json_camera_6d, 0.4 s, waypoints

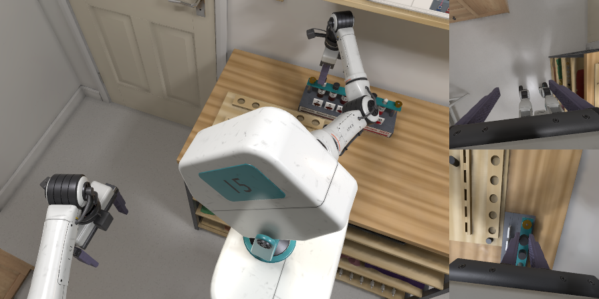R 364 -266 1370, 0 52 86, 36 -80 48, 23. L -281 207 885, 0 51 86, 38 -80 47, 128. Base. Camera 1172, 0 -51 -86
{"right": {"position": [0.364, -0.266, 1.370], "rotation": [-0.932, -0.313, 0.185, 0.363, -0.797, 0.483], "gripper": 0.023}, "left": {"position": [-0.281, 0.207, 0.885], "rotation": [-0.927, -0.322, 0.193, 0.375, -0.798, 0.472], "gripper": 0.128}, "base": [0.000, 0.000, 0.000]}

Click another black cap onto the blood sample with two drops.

{"right": {"position": [0.373, -0.266, 1.371], "rotation": [-0.933, -0.307, 0.186, 0.359, -0.804, 0.474], "gripper": 0.000}, "left": {"position": [-0.281, 0.207, 0.885], "rotation": [-0.927, -0.322, 0.193, 0.375, -0.797, 0.473], "gripper": 0.128}, "base": [-0.001, 0.000, 0.000]}
